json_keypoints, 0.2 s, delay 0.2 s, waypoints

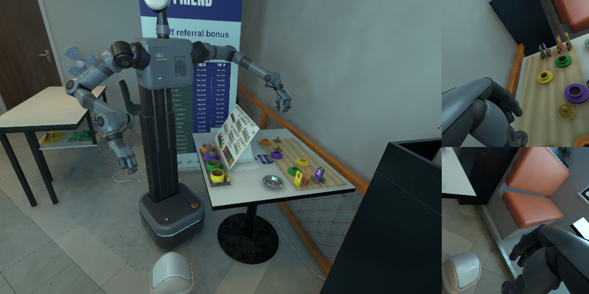R 374 -369 914, -1 -2 -100, 100 9 -1, 34, tips 17 22 123, 26 72 125, 6 72 124, -13 40 67. L 412 646 1006, 0 -1 -100, -99 -12 0, 23, tips 16 -27 124, 25 -66 125, 6 -66 124, -13 -40 67. Base. Camera 1244 -603 1484, -66 58 -48, 64 77 5
{"right": {"points": [375.3, -367.1, 1033.9, 347.6, -371.5, 914.1, 401.2, -366.6, 913.7], "thumb": [16.9, 21.7, 123.3], "index": [25.8, 72.1, 124.9], "middle": [5.6, 71.9, 124.3], "ring": [-13.1, 40.3, 66.7]}, "left": {"points": [412.0, 647.4, 1126.5, 390.6, 643.5, 1006.5, 433.4, 648.5, 1006.4], "thumb": [16.4, -26.7, 123.5], "index": [25.3, -66.2, 124.5], "middle": [5.6, -66.3, 124.3], "ring": [-13.1, -40.3, 66.6]}, "base": [0.0, 0.0, 0.000]}

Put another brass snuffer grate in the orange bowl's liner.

{"right": {"points": [375.8, -366.9, 1034.7, 346.6, -371.0, 915.3, 400.9, -366.2, 914.3], "thumb": [17.1, 21.5, 123.5], "index": [25.9, 72.6, 124.8], "ring": [-13.3, 40.3, 66.8]}, "left": {"points": [403.1, 667.6, 1036.5, 381.3, 664.2, 916.5, 424.6, 668.7, 916.4], "thumb": [16.5, -26.3, 123.2], "index": [25.4, -66.2, 124.6], "middle": [5.6, -66.3, 124.2], "ring": [-13.2, -40.6, 66.6]}}
